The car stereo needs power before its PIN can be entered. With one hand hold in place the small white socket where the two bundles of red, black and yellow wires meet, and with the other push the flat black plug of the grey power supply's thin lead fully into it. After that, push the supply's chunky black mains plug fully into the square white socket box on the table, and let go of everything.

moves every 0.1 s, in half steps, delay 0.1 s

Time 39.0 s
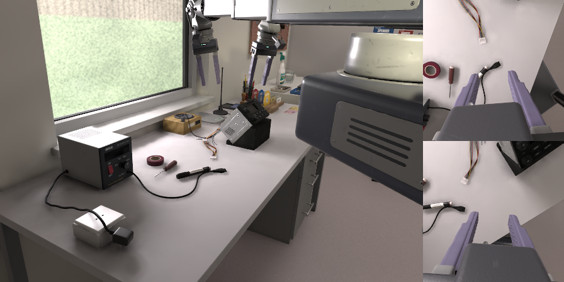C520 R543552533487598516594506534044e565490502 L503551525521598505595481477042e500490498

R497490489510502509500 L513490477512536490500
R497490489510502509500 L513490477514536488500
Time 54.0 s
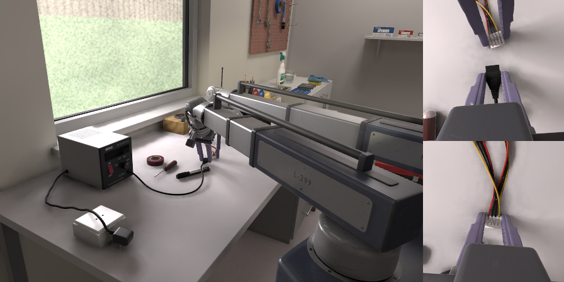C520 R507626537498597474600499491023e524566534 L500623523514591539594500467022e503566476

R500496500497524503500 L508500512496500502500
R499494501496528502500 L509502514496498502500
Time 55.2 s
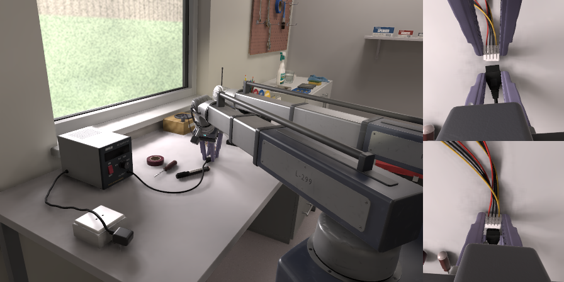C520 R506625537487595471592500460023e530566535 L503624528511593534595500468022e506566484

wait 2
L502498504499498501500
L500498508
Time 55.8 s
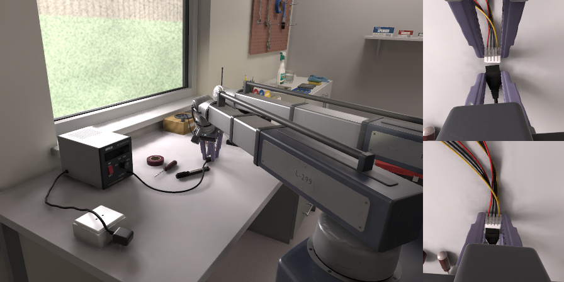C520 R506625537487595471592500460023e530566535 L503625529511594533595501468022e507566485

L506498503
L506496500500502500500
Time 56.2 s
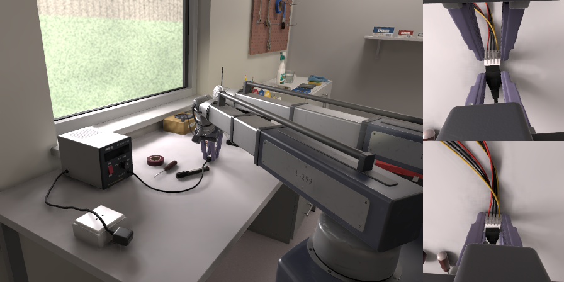C520 R506625537487595471592500460023e529566535 L503625530512594533593501464022e507566486

L500498506499516499500
L502498510
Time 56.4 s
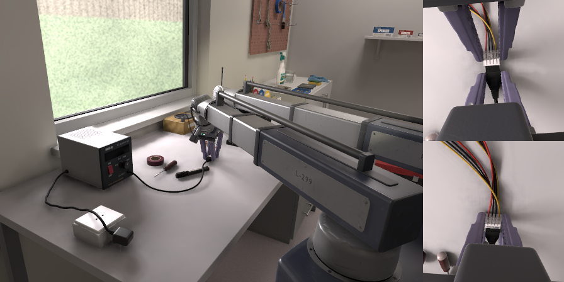C520 R506625537487595471592500460023e530566535 L503625530514594531591500459022e505566487

hold
hold
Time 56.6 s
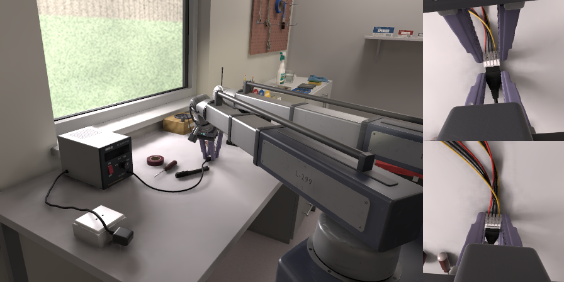C520 R506626537487595472592500460023e530566535 L503625531514594531591500459022e505566488

hold
R500494492497500500500 L505496507
R498494490 L506496511503500500500
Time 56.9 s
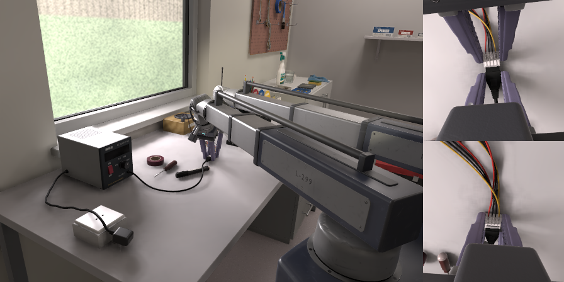C520 R506626537488595472592500460023e529566536 L503625531514594531591500459022e505566488

R497494486496500502500 L506494517
R494492480494498503500 L509492519504500498500
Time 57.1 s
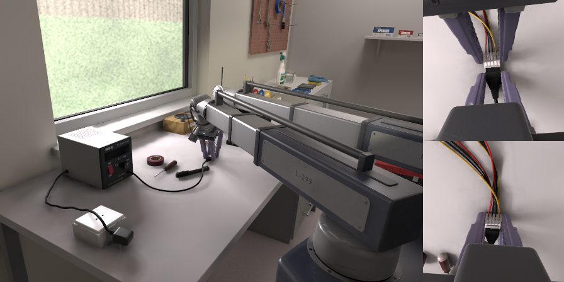C520 R506626538487595472591500460023e530566536 L503625531514594531591500459022e505566489

R492490476492498503500 L509492522507500498500
R490490472 L511490524
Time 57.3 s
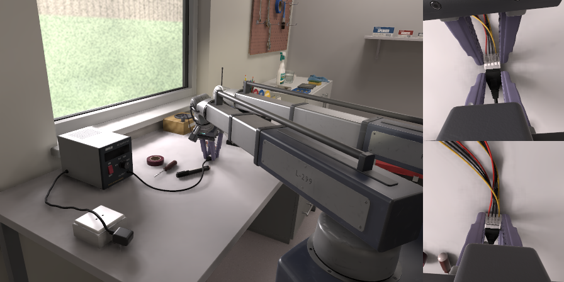C520 R506625537487595471592500460023e530566536 L504625532514594532591500459022e505566489

R490492472492500503500 L511492524508500497500
R489490468 L512490525
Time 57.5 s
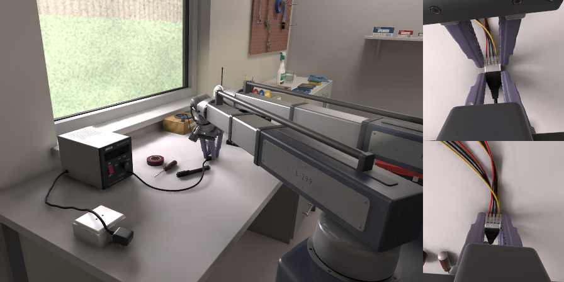C520 R506625537487595471591500459023e530566536 L504625532514594532591500459022e505566489

R489490468492498503500
R489490471 L511490524
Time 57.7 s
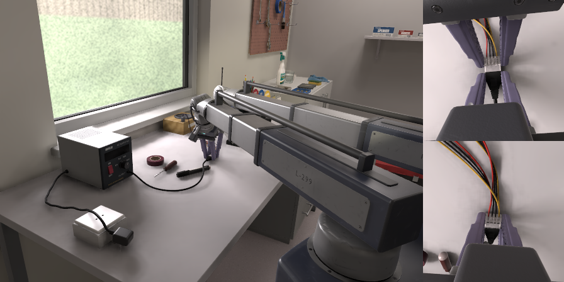C520 R506625537487595471591500459023e530566536 L504625532515594532591500459022e505566489

R492494476494496503500 L509494517506500500500
R495496485496496502500 L505496510503500500500
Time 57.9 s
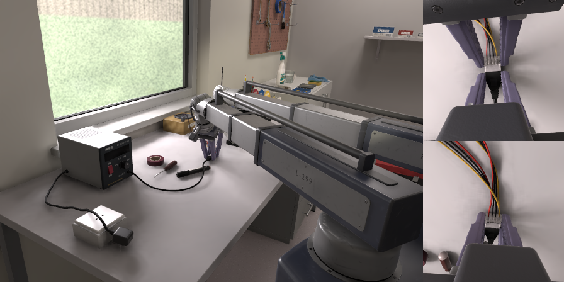C520 R506625537487595471591500459023e530566536 L504625532514594532591500459022e505566489

R498496493499498501500 L503496503501500501500
R500496497500498500500 L500498497500502500500
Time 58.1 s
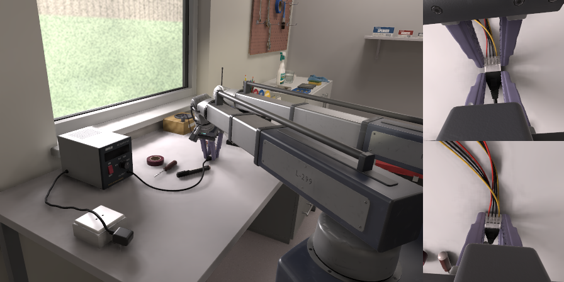C520 R506625537487595471591500459023e530566536 L503625532514594532591500459022e505566489

R501498499 L500498497499502501500
hold
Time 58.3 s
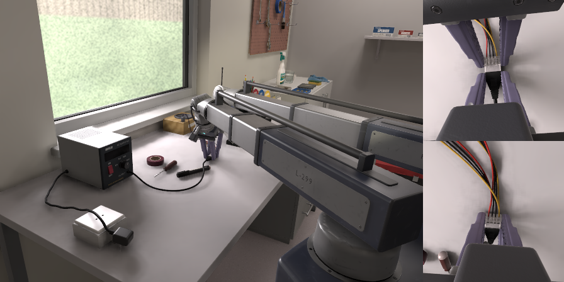C520 R506625537487595471591500460023e530566535 L503625532514594532591500459022e505566489

hold
hold
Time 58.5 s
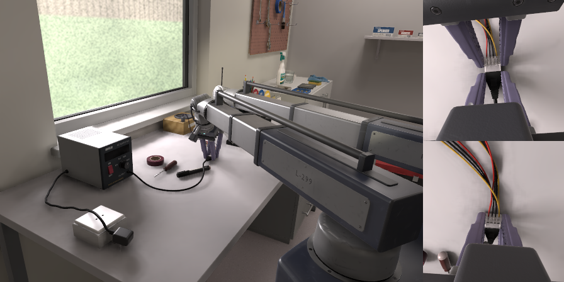C520 R506625537487595471591500460023e530566535 L503625532514594532591500459022e505566489

L500498497500500500518
hold
hold
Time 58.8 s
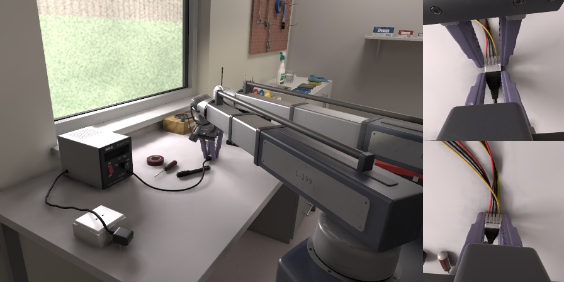C520 R506625537487595471592500460023e530566535 L503625531514594532591500459027e505566489

L501498499
hold
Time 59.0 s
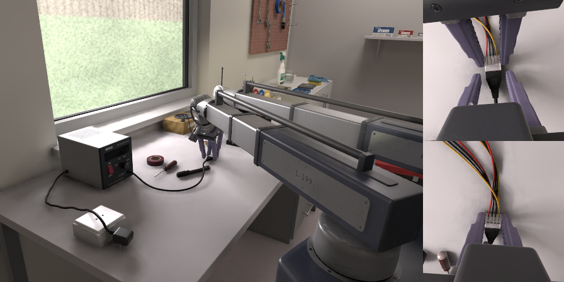C520 R506625537487595471592500460023e530566536 L503625531514594532591500459040e505566489

hold
R501498501501500499500 L500496497
R501500501506500497500 L498492490506500497500
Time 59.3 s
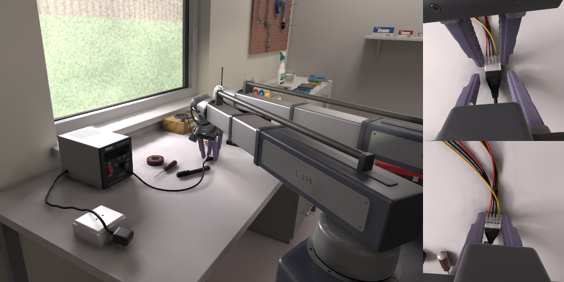C520 R506625537487595471592500460023e529566536 L503625531514594531591500459040e505566489

R501502499508500497500 L495490487508500497500
R500502497508500497500 L495488485510500495500
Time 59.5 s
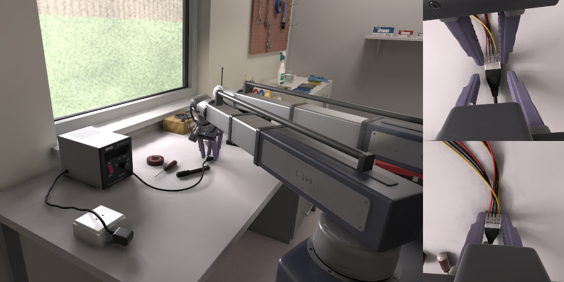C520 R506626537489596473592500460023e529566534 L503624530515593534591500459040e504566486

R501502499506500497517 L498490490508500497500
L498494493504500498500
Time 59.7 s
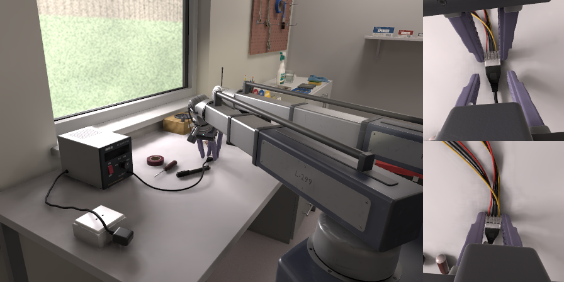C520 R506626537489596475592500460023e528566533 L502623529516592536591500459040e503566483

hold
hold
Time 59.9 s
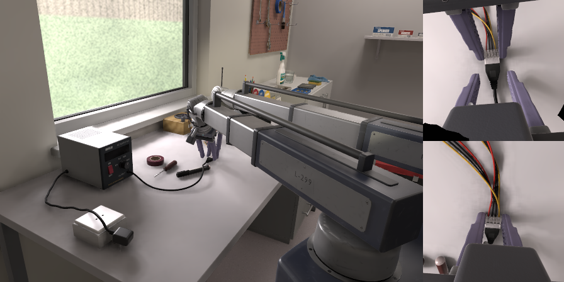C520 R506626537490596475592499460023e528566533 L502623529517591537591500459040e503566483

hold
hold
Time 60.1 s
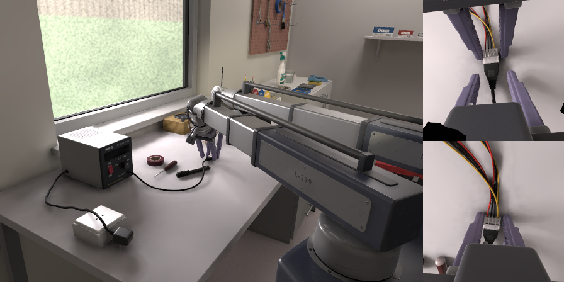C520 R506626537490596475592499460040e528566533 L502623529517591537591500459040e503566483

hold
hold
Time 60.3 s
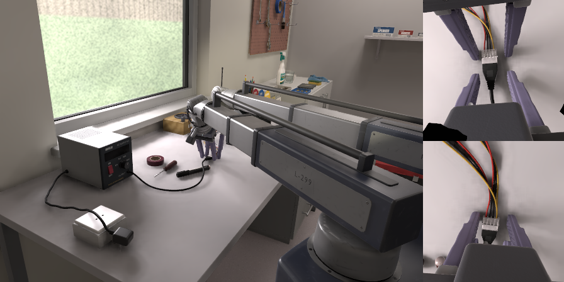C520 R506626537490596476592499460040e528566533 L502623529517591537591500459040e503566483

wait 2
R501492499 L501492501
R501480499e501482499 L500478500e500482500
R501460499e501466499 L501460499e500466500
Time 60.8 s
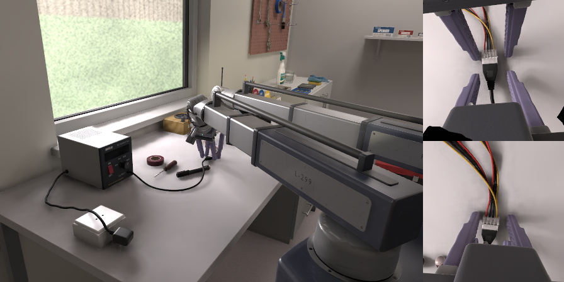C520 R506625537490596475592499460040e528565533 L502622529517591537591500459040e503565483

R501446499e501454501 L501446499e498454496
R501438499e502450504 L501438499e498450496
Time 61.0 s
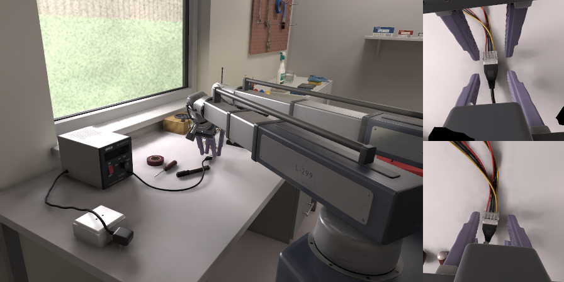C520 R506621537490596475592499460040e528560533 L502617529517591537591500459040e503560483

R500440500e503450503 L501440499e498450496
R500448500e500452497 L501448499e501452501
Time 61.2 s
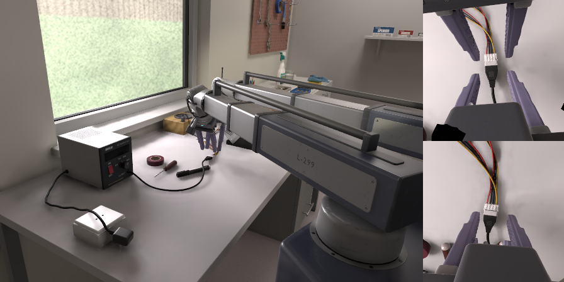C520 R506615537490596475592499460040e528555533 L502612529517591538591500459040e503555483

R501464499e498466496 L503464500e502466504
R501484499
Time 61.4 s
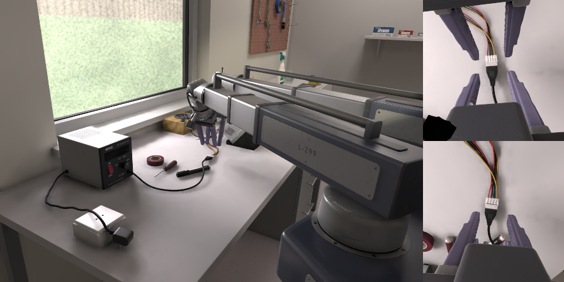C520 R506611537490596475592499460040e528550533 L502608529517591537591500459040e503550483

L500498500
hold
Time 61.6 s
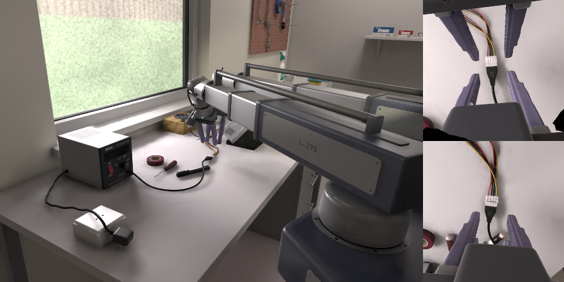C520 R506611537490596476592499460040e528550533 L502608529517591537591500459040e503550483

hold
hold
R507498495503496503504 L493498478500492500512
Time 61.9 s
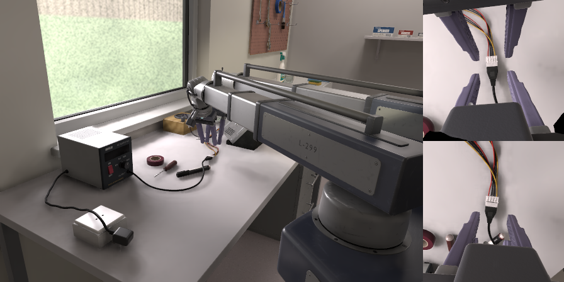C520 R506611537490596476592499460040e528550533 L502608529517591537591500459040e503550483

R514498494506494505500 L484498453499482499500
R522498491507490510500 L473498423497472497500
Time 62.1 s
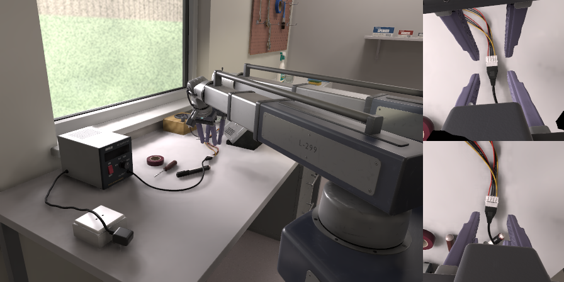C520 R506611537489597476592501462040e530550531 L501608527515592537592500462040e503550479

R526498489509488511500 L468498411497466494500
R529500489510486509500 L463500401496462496500
